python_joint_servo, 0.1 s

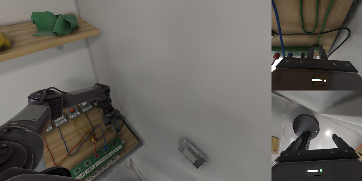R joints -60 4 2 137 -14 -76 16, 167 -218 105, 0 0 -100, 0 -100 0, 110. L joints 54 43 -83 52 -68 16 -28, 452 296 36, -19 -40 -89, 85 -53 5, 17. Torso joints 944. Base. Head 23 46. Camera 129 33 795, 64 27 -72, 39 -92 0
right.servo_j([-1.045, 0.067, 0.028, 2.386, -0.245, -1.333, 0.282])
right.gripper.move(0.110)
left.servo_j([0.936, 0.745, -1.455, 0.906, -1.189, 0.279, -0.489])
left.gripper.move(0.017)
torso.move(0.944)
base.move(0.000, 0.000, 0.000)
head.move(0.400, 0.795)

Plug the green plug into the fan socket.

right.servo_j([-1.045, 0.066, 0.028, 2.387, -0.245, -1.334, 0.282])
left.servo_j([0.842, 0.931, -1.300, 1.249, -1.143, 0.089, -0.502])
left.gripper.move(0.000)
